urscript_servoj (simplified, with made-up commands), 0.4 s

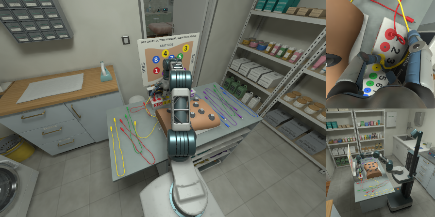R joints 11 10 41 66 -24 71 25, 691 -150 975, 6 12 -99, 91 -41 0, 4, tips 0 -11 156, 97 0 156, 0 12 157, -97 0 156. Torso joints 596. Base. Camera 13 132 1570, 65 -27 -71, -38 -93 0
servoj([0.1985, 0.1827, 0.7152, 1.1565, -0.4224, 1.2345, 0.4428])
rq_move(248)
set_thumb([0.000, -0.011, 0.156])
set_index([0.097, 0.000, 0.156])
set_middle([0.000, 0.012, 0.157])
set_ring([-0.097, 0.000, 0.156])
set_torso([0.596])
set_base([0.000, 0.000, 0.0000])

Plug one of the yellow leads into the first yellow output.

servoj([0.1942, 0.1809, 0.7317, 1.1722, -0.3941, 1.2129, 0.4177])
rq_move(255)
set_thumb([0.000, 0.011, 0.142])
set_middle([0.000, -0.023, 0.131])
set_base([0.000, 0.000, 0.0001])
